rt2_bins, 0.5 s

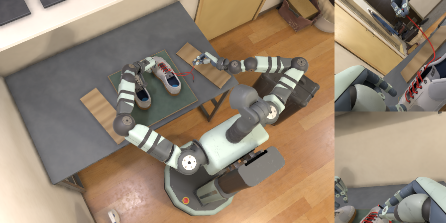R 476 -118 988, 26 85 -46, 97 -23 12, 0, tips 12 36 105, 14 46 106, 5 38 54, -8 36 48. L 581 68 932, 5 -29 -95, -27 92 -30, 9, tips 13 -24 105, 13 -54 105, 5 -36 62, -8 -34 55. Base. Camera -35 455 2260, 26 -23 -94, -52 -85 6

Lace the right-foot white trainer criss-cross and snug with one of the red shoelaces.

0 114 143 63 76 126 169 255 128 128 128 128 128 128 128 128 128 128 128 128 128 128 128 128 128 128 228 128 128 128 128 128 128 128 128 128 128 128 128 128 128 128
